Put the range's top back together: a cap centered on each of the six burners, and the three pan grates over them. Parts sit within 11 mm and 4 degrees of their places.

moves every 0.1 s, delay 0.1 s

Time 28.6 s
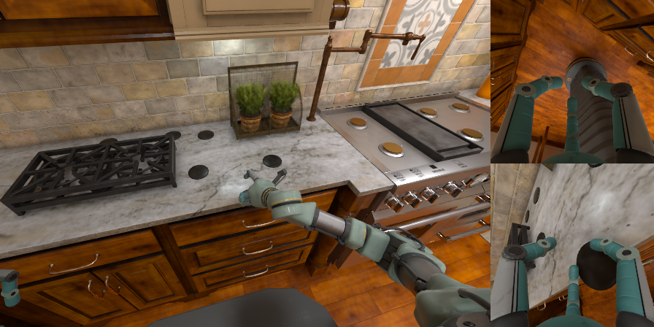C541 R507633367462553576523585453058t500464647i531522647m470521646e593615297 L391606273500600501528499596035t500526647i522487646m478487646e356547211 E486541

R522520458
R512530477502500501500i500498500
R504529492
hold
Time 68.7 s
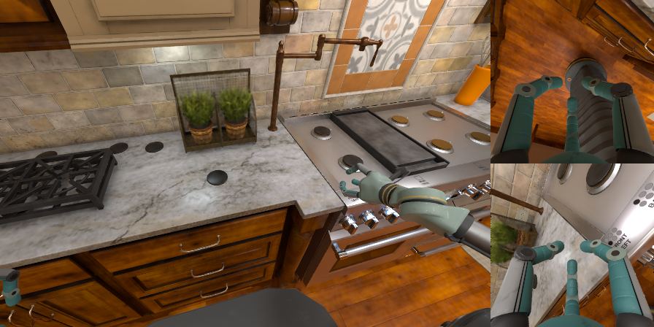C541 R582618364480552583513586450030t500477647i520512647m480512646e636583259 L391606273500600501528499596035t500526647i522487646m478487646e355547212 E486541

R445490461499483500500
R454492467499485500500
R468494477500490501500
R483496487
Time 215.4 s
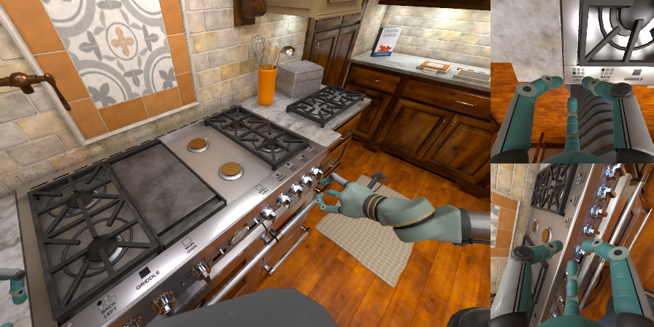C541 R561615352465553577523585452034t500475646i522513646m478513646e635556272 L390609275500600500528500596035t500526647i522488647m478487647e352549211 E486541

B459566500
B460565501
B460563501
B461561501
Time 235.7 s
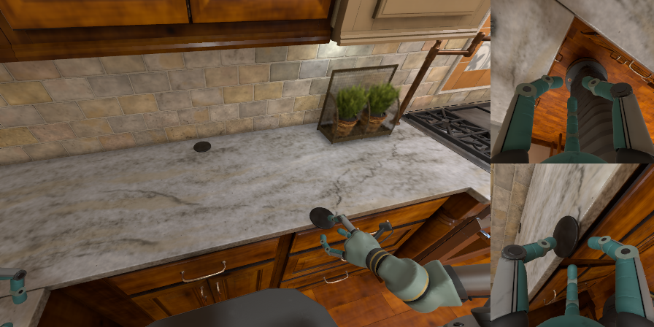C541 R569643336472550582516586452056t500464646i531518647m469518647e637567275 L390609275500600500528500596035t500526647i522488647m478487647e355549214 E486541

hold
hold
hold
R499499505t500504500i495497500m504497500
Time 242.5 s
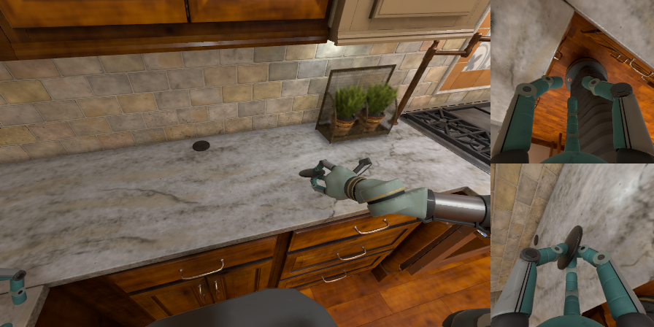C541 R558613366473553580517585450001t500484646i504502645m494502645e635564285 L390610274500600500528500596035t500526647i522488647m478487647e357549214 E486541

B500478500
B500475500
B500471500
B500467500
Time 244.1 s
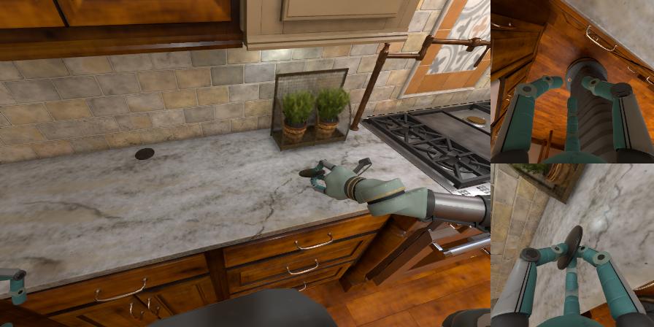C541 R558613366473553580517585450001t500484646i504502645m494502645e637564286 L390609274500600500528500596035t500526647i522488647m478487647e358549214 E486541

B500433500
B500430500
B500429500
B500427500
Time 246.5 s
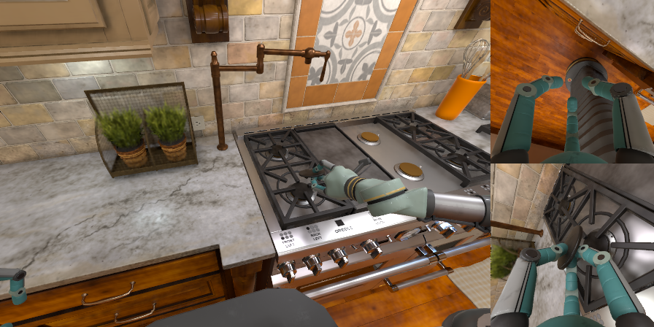C541 R558613366472553580517585450001t500484646i504502645m494502645e636564286 L390609274500600500528500596035t500526647i522488647m478487647e358549214 E486541

B499439500
B500441500
B500444500
B500446500
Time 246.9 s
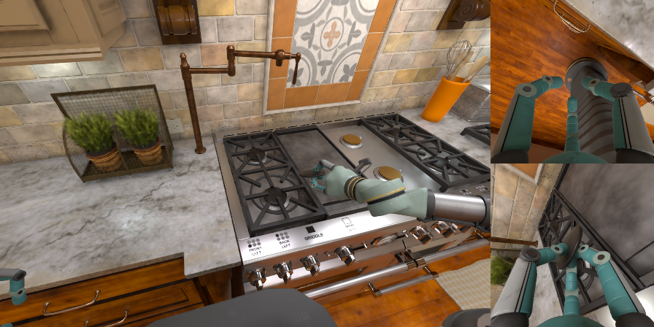C541 R558613366472553580517585450001t500484646i504502645m494502645e636564286 L390609274500600500528500596035t500526647i522488647m478487647e357549214 E486541

B500449500
B500452500
B499455500
B499458500
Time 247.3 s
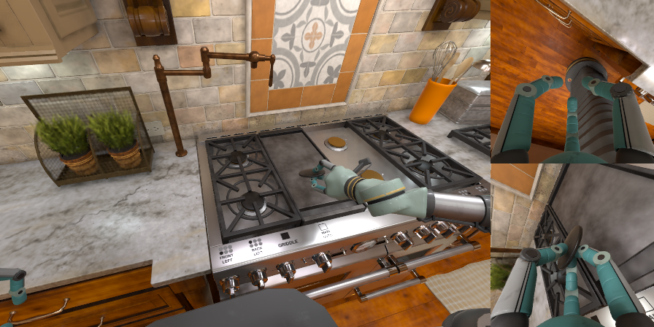C541 R558613366472553580517585450001t500484646i504502645m494502645e635564285 L390609274500600500528500596035t500526647i522488647m478487647e357549214 E486541

B500461500
B500464500
B500467500
B500471500
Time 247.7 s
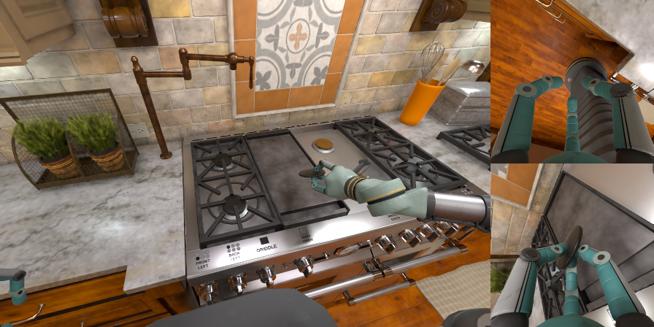C541 R558613366472553580517585450001t500484646i504502645m494502645e634564285 L390609274500600500528500596035t500526647i522488647m478487647e356549214 E486541

B500475500
B500479500
B500482500
B500485500
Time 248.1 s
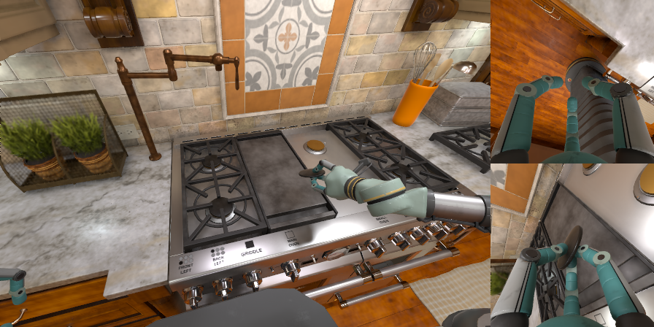C541 R558613366472553580517585450001t500484646i504502645m494502645e633564285 L390609274500600500528500596035t500526647i522488647m478487647e355549213 E486541

B500489500
B500493500
hold
hold
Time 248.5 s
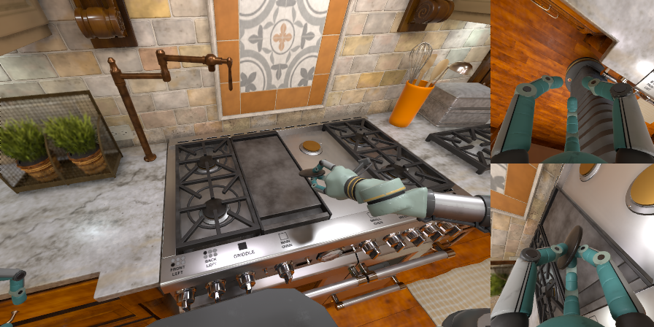C541 R558613366472553580517585450001t500484646i504502645m494502645e633564285 L390609274500600500528500596035t500526647i522488647m478487647e354549213 E486541

hold
B500502500
B501510498
B503519497
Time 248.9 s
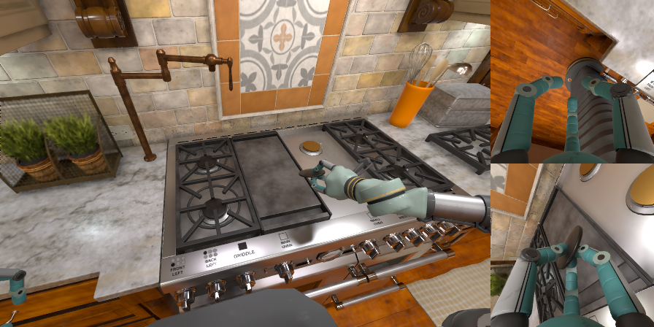C541 R558613366472553580517585450001t500484646i504502645m494502645e633564285 L390609274500600500528500596035t500526647i522488647m478487647e354549213 E486541

B503521496
B502513498
hold
hold
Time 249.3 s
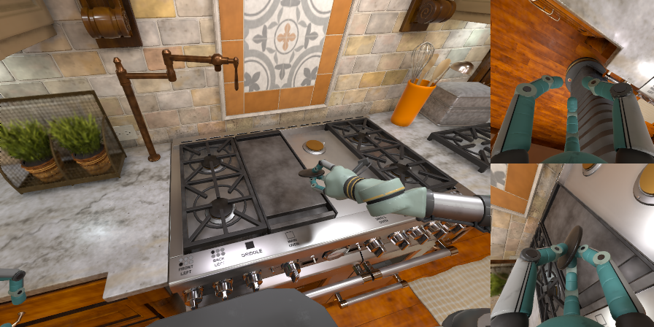C541 R558612366473553580518585450001t500484646i504502645m494502645e636564285 L391610274501600500528500596035t500526647i522488647m478487647e357549214 E486541

hold
hold
hold
hold
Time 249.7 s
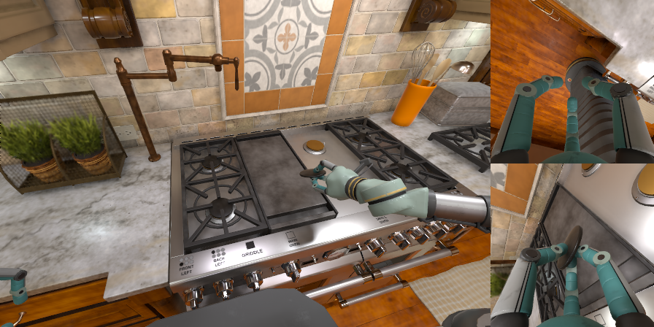C541 R558613366472553580517585450001t500484646i504502645m494502645e632564285 L390609274500600500528500596035t500526647i522488647m478487647e354549213 E486541

hold
hold
hold
hold
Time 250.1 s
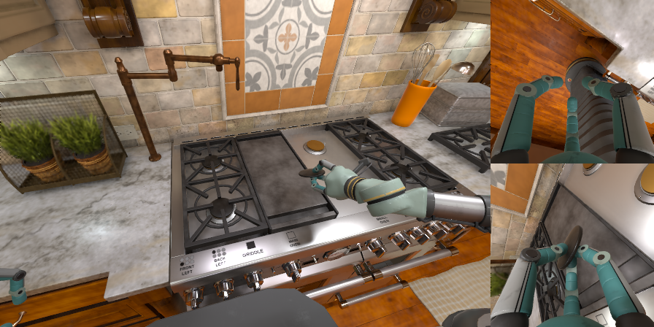C541 R558613366473553580517585450001t500484646i504502645m494502645e634564285 L390610274500600500528500596035t500526647i522488647m478487647e356549213 E486541

R508501515500503500500
R514504532501507500500
R521507551501511500500
R525509560501514500500
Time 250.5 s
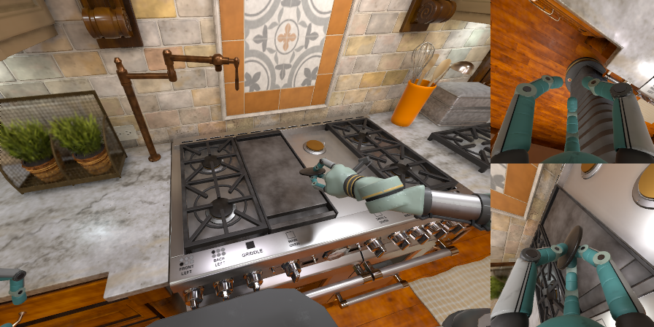C541 R560614372476553581515585449001t500484646i504502645m494502645e631566288 L390609274500600500528500596035t500526647i522488647m478487647e355549214 E486541

R528509566502515501500
R529510567502515500500
R530510568502515500500
R529509567501515500500
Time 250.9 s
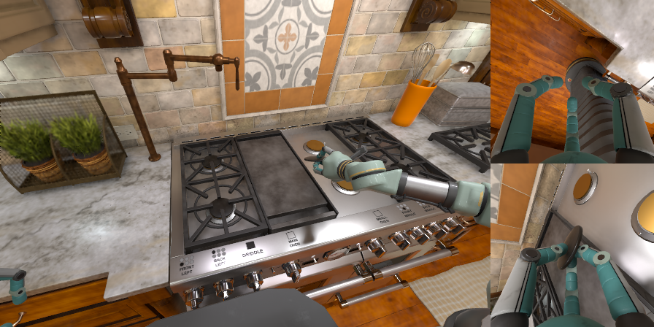C541 R570618394489552585506586449001t500484646i504502645m494502645e625572297 L390609274500600500528500596035t500526647i522488647m478487647e355549213 E486541

R528510566501515500500
R525511565502514500500
R522514562502512500500
R518517558501509500500
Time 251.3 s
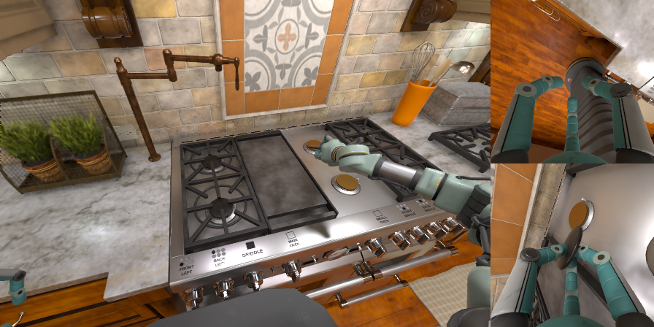C541 R579622416503551586498586449001t500484646i504502645m494502645e613578308 L390609274500600500528500596035t500526647i522488647m478487647e355549213 E486541

R513521553
R508524546
R504527532501501500500
R502528517
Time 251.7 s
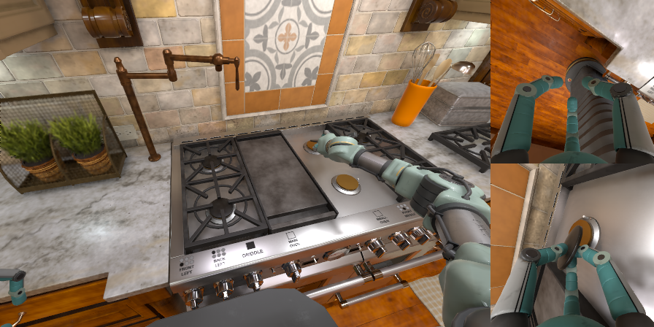C541 R584630434508551586495586449001t500484646i504502645m494502645e598582319 L390609274500600500528500596035t500526647i522488647m478487647e355549213 E486541

R501527503
R500524496
R499520493
R500519492
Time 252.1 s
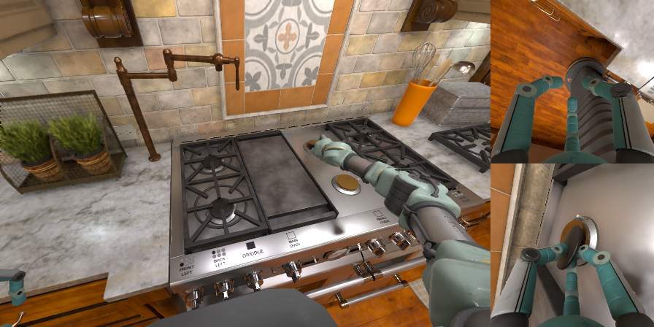C541 R584639437509550586494587450002t500484645i504502646m494502645e593587320 L390609274500600500528500596035t500526647i522488647m478487647e355549213 E486541

R500513494
R500509496
Ri475485479
hold
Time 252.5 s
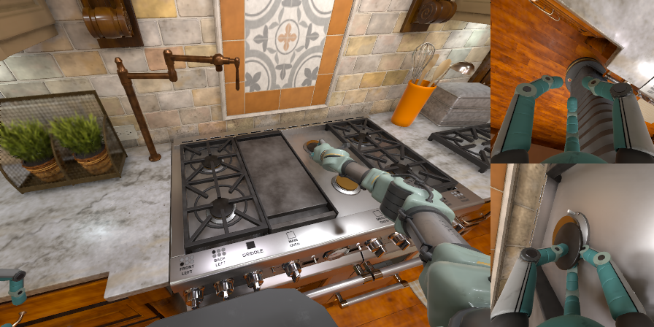C541 R584642436509549587495587451002t500485645i504503646m494503646e592589320 L390609274500600500528500596035t500526647i522488647m478487647e355549213 E486541

hold
R500502498t500509496i487492491m513492492
R500500498t500501500i499500500m501500500
R500499498t500499500i501501500m499501500
R500497498t500498500i502501500m498501500
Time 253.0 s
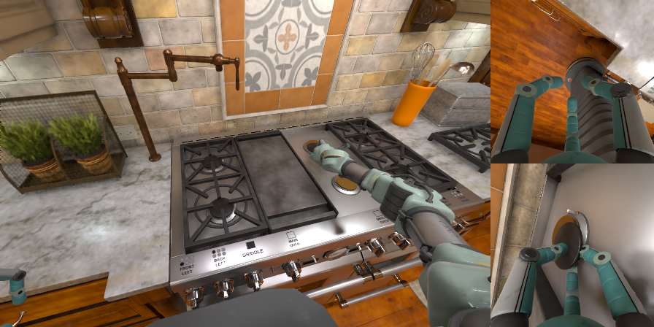C541 R584642436509549587495587451005t500483646i506504647m493504647e592589320 L390609274500600500528500596035t500526647i522488647m478487647e355549213 E486541

Rt500497499i503502499m497501499
R500498497t500492500i511506499m490506499
R500498496t500489501i516509500m488507500
R500497494t500493501i517509500m487507500
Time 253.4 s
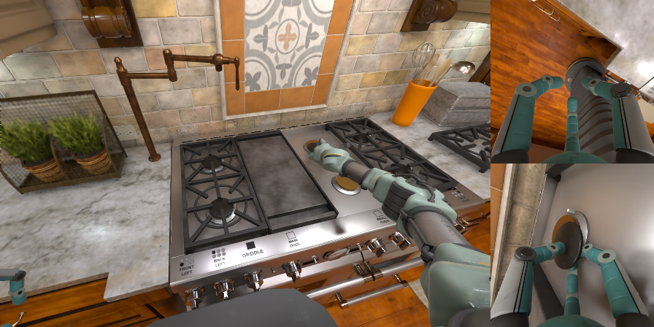C541 R584642435509550586494587450021t500475645i513508645m486508645e593588319 L390609274500600500528500596035t500526647i522488647m478487647e355549213 E486541

R500498488t500499501i514508500m489506501
R499499483t500504501i507504501m492505501
R498500478i500500501m499500501
R498499478t500503500i497499502m503499501
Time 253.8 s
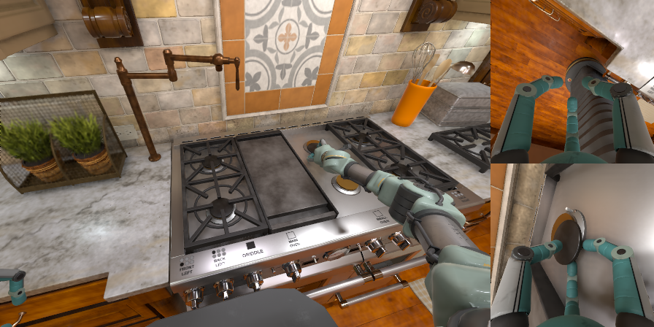C541 R584642431509550586495587450037t500476647i525513646m476513646e598589316 L390609274500600500528500596035t500526647i522488647m478487647e355549213 E486541

R499495483i496499501m504498501
R501491492i497500501
R501490504i497499500
R502493514
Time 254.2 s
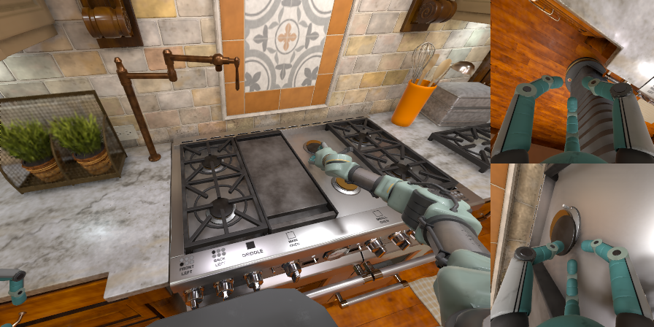C541 R583640427509550586495587450031t500477647i521512647m480511647e601588313 L390609274500600500528500596035t500526647i522488647m478487647e355549213 E486541

R502497520
R502498522
R502498521
R502497519
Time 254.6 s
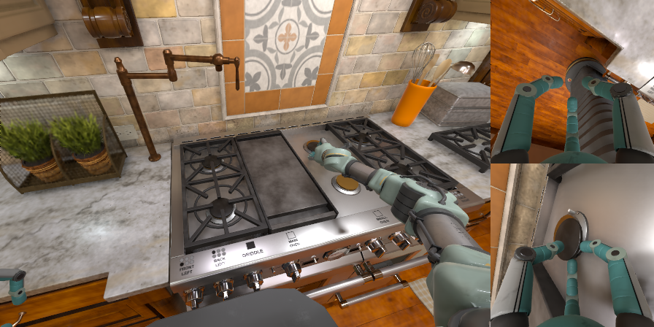C541 R584640434509550586495586450030t500477647i520511647m480511647e595587318 L390609274500600500528500596035t500526647i522488647m478487647e355549213 E486541

R502497512
R501497503m500500499
R499492487
R499485473i500500499
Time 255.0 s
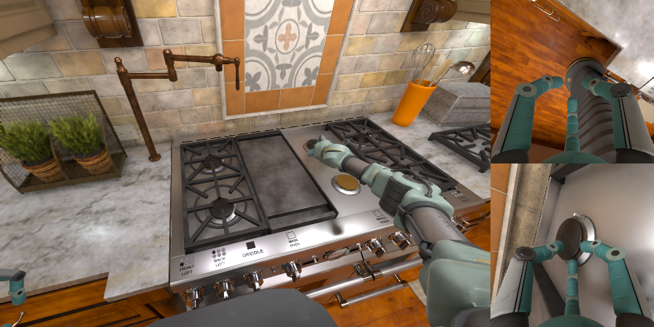C541 R585639437509550586495586450030t500477647i520512647m480512646e592586320 L390609274500600500528500596035t500526647i522488647m478487647e355549213 E486541

R497472459
R496461450
R493458443500497500500
R490461436500494500500
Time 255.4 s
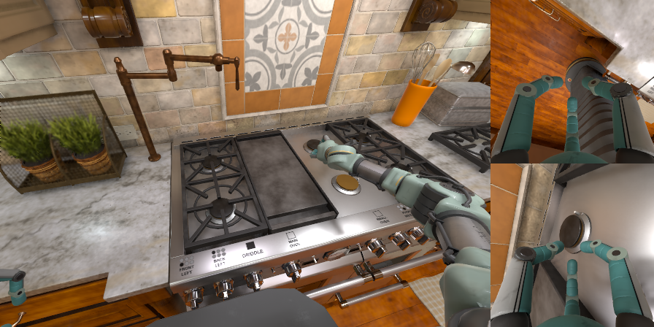C541 R583629423508550586495587450030t500477647i520512646m480511646e609583310 L390609274500600500528500596035t500526647i522488647m478487647e355549213 E486541

R486469430499489500500
R482478425499486500500
R480485422498484500500
R478489422499482500500
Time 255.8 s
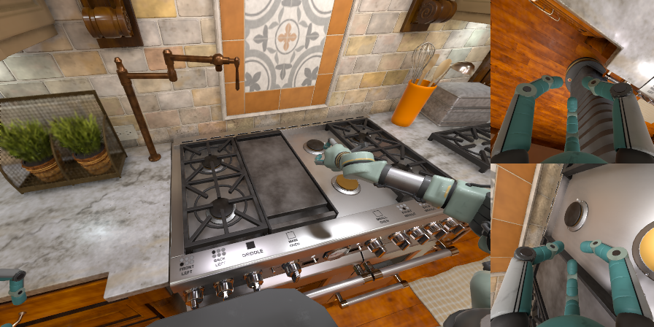C541 R577621399497551586502586449030t500477647i520512646m480511646e624575297 L390609274500600500528500596035t500526647i522488647m478487647e355549213 E486541

R478490422499482500500
R478491422499481500500
R478491422498481500500
R478491422498481500500
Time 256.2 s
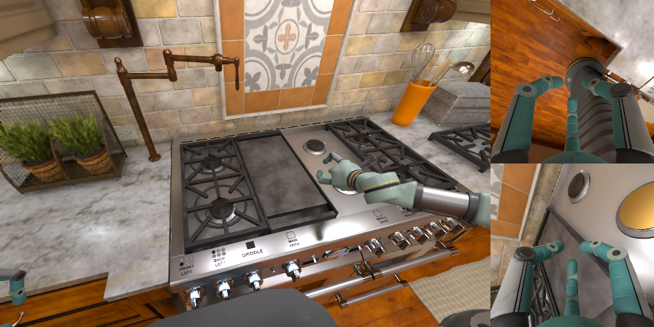C541 R570618374480551583512586450030t500477647i520512646m480511646e634565284 L390609274500600500528500596035t500526647i522488647m478487647e355549213 E486541

R479492428498482500500
R482493438499485500500
R487495456499489500500
R493497475
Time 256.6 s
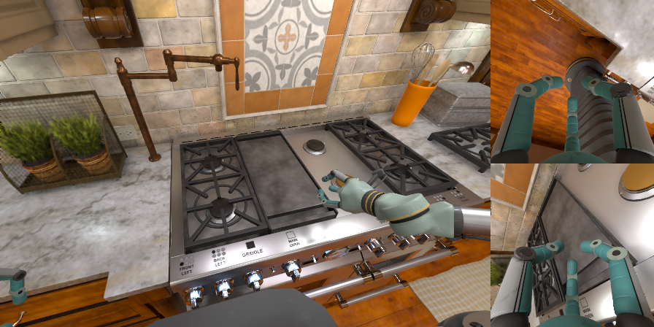C541 R563615353466553578521585452030t500477647i520512646m480511646e638556275 L390609275500600500528500596035t500526647i522488647m478487647e355549214 E486541

hold
R500499497
hold
hold
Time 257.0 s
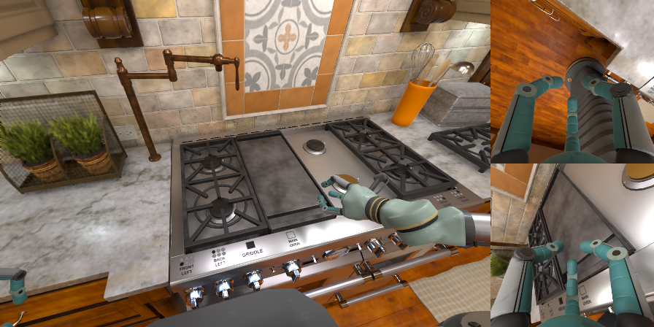C541 R562615351464553577522585452030t500477647i520512646m480511646e639554274 L390609275500600500528500596035t500526647i522488647m478487647e355549214 E486541

hold
B500502501
B500506502
B500511503
B500516505
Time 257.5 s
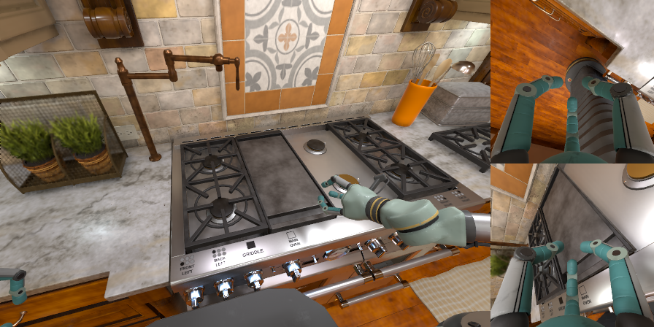C541 R562616351464553577522585452030t500477647i520512646m480511646e637554274 L390609274500600500528500596035t500526647i522488647m478487647e353549213 E486541

B500521506
B500526508
B500530509
B500534510
